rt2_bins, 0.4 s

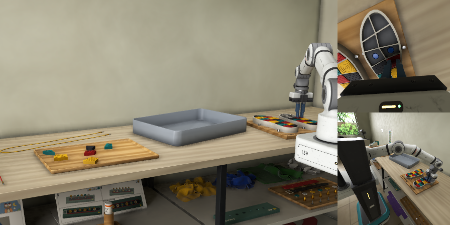R -368 -602 61, 0 -1 -100, -94 35 0, 13. Base. Camera 1294 1014 492, -47 -86 -19, -88 48 1

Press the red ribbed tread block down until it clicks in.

0 131 128 145 127 129 128 132 128 128 128
